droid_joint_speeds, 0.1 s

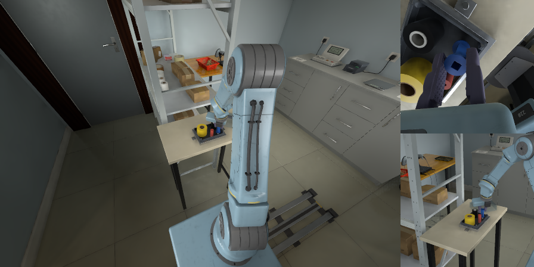R joints 22 25 3 118 -30 27 -141, 507 -191 69, 21 -22 -95, -71 -71 1, 24. Torso joints 471. Camera 14 152 610, 64 -28 -71, -40 -92 0

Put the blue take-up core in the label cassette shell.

[-0.06, 0.07, -0.06, 0.04, -0.03, -0.13, 0.12, 0.99, 0.000]
